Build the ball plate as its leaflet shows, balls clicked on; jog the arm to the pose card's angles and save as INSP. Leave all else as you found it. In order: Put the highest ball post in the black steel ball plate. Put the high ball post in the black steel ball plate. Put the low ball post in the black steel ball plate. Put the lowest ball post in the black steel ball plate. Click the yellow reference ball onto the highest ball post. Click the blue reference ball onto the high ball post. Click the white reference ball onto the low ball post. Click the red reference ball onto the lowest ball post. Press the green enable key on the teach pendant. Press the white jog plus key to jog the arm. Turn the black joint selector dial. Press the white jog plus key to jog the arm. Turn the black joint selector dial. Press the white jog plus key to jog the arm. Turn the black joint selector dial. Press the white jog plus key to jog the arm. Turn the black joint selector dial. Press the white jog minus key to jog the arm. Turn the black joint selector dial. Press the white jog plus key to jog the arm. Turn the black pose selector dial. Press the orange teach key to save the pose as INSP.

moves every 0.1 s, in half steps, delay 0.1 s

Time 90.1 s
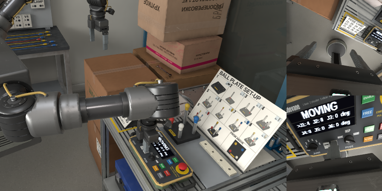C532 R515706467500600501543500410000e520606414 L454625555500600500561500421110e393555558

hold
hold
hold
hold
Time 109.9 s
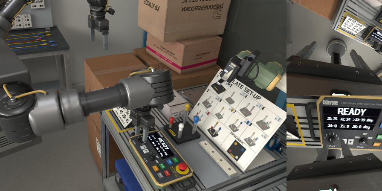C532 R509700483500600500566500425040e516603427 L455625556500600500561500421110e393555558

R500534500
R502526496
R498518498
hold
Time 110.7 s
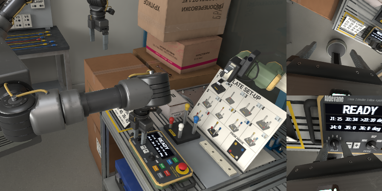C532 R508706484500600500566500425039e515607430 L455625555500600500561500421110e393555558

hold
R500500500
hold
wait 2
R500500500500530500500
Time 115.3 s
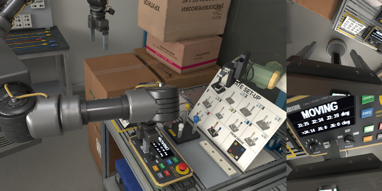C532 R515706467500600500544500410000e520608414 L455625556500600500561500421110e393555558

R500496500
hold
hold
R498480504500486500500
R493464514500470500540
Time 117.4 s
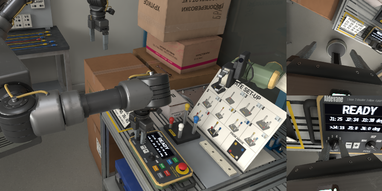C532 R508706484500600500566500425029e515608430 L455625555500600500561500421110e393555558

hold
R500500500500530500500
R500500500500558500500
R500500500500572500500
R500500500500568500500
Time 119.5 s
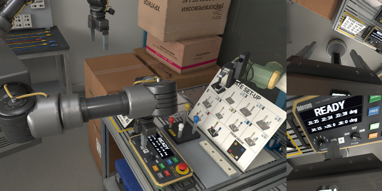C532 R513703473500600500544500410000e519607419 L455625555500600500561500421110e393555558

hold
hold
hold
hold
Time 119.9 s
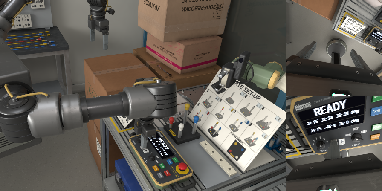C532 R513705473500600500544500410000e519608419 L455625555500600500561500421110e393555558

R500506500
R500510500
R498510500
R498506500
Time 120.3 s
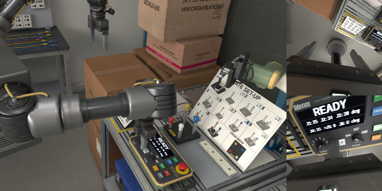C532 R513706473500600500544500410000e519609419 L455625556500600500561500421110e393555558

R498506500
R500506500
hold
hold
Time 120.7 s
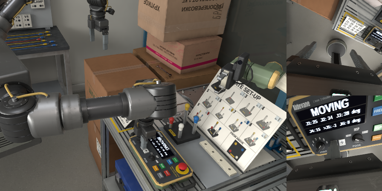C532 R513706473500600500544500410000e519609419 L454625555500600500561500421110e393555558

hold
hold
hold
hold
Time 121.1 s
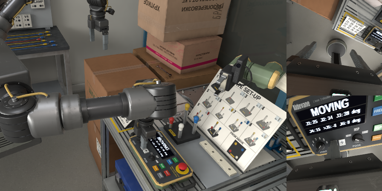C532 R513706473500600500544500410000e519609419 L454625555500600500561500421110e393555558

hold
hold
hold
hold
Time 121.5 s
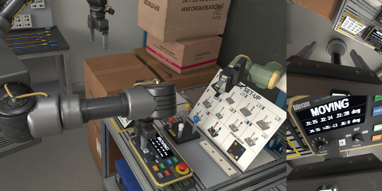C532 R513706473500600500544500410000e519609419 L454625555500600500561500421110e393555558

hold
hold
hold
hold
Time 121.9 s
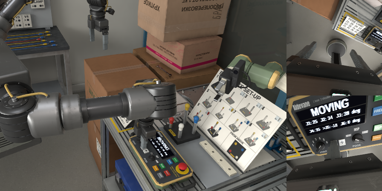C532 R513706473500600500544500410000e519609419 L454625555500600500561500421110e393555558

hold
hold
hold
hold
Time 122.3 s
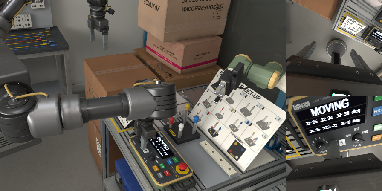C532 R513706473500600500544500410000e519609419 L454625555500600500561500421110e393555558

hold
hold
hold
hold
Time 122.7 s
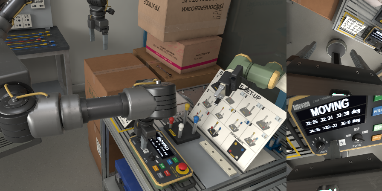C532 R513706473500600500544500410000e519609419 L454625555500600500561500421110e393555558

hold
hold
hold
hold
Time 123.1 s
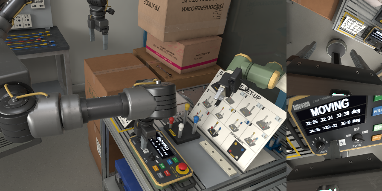C532 R513706473500600500544500410000e519609419 L454625555500600500561500421110e393555558

hold
hold
hold
hold
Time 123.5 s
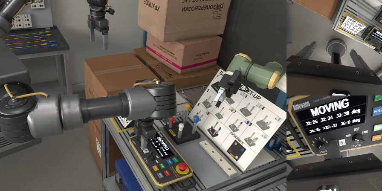C532 R513706473500600500544500410000e519609419 L454625555500600500561500421110e393555558

hold
hold
hold
hold
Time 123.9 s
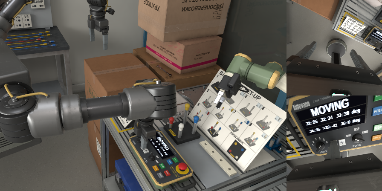C532 R513706473500600500544500410000e519609419 L454625555500600500561500421110e393555558

hold
hold
hold
hold
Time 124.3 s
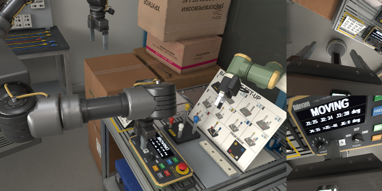C532 R513706473500600500544500410000e519609419 L454625555500600500561500421110e393555558

hold
hold
hold
hold
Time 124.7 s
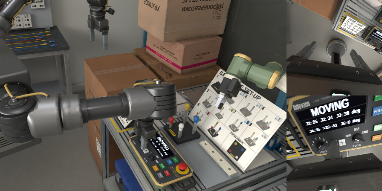C532 R513706473500600500544500410000e519609419 L454625555500600500561500421110e393555558

hold
hold
hold
hold
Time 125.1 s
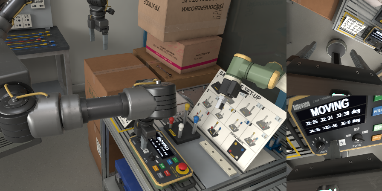C532 R513706473500600500544500410000e519609419 L454625555500600500561500421110e393555558

hold
hold
hold
hold
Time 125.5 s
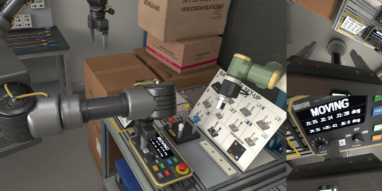C532 R513706473500600500544500410000e519609419 L454625555500600500561500421110e393555558

hold
hold
hold
hold
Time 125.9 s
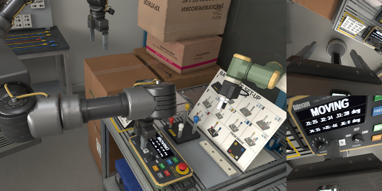C532 R513706473500600500544500410000e519609419 L454625555500600500561500421110e393555558

hold
hold
hold
hold
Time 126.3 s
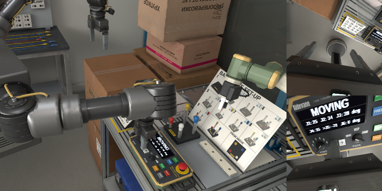C532 R513706473500600500544500410000e519609419 L454625555500600500561500421110e393555558

hold
hold
hold
hold
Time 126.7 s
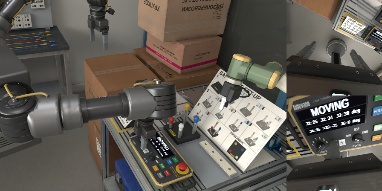C532 R513706473500600500544500410000e519609419 L454625555500600500561500421110e393555558

hold
hold
hold
hold
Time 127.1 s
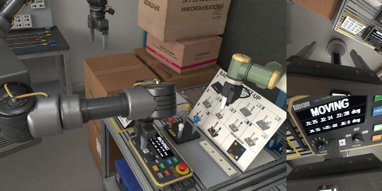C532 R513706473500600500544500410000e519609419 L454625555500600500561500421110e393555558

hold
hold
hold
hold
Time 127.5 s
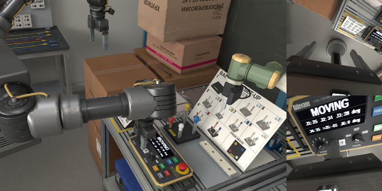C532 R513706473500600500544500410000e519609419 L454625555500600500561500421110e393555558

R500502500
R500498500
R500494500
R500490500
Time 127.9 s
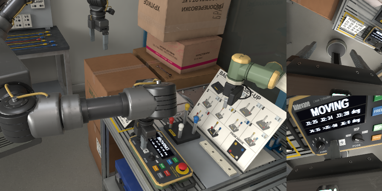C532 R513706473500600500544500410000e519609419 L455625555500600500561500421110e393555558

R500492500
R500494500
hold
hold
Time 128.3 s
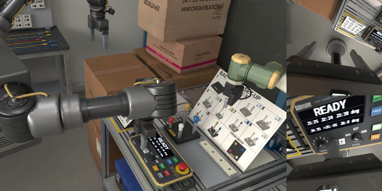C532 R513705473500600500544500410000e519608419 L455625555500600500561500421110e393555558

hold
R498482502500486500500
R496466508500472500540
R491468524500464500500
R485486537500466500500
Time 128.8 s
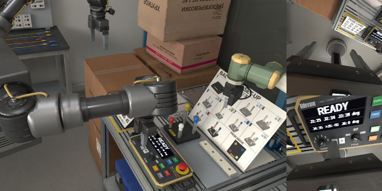C532 R513701474500600500552500415002e519606419 L455625555500600500561500421110e393555558

R480496547500478500500
R480502547
R487518530
R496532510
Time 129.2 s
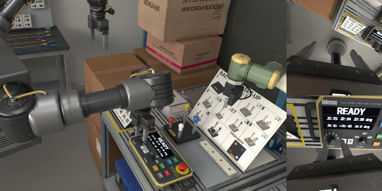C532 R509699481500600500565500424040e516604427 L455625556500600500561500421110e393555558

R500534500
R500528500
R500514500
hold
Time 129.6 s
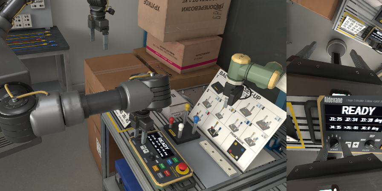C532 R508706484500600500565500424040e515609430 L455625555500600500561500421110e393555558

R500500500
hold
R500500500500500500480
hold
hold
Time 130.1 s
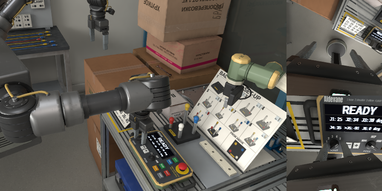C532 R508706484500600500565500424040e515609430 L455625555500600500561500421110e393555558

hold
hold
hold
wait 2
R498500500500530500500
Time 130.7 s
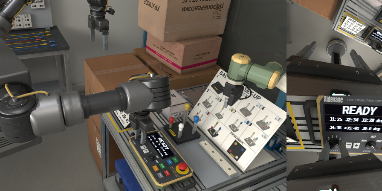C532 R508706484500600500565500424029e515609430 L455625555500600500561500421110e393555558

R498500500500558500500e502506498
R498500500500572500500
R498500500500568500500
R498500500500546500500
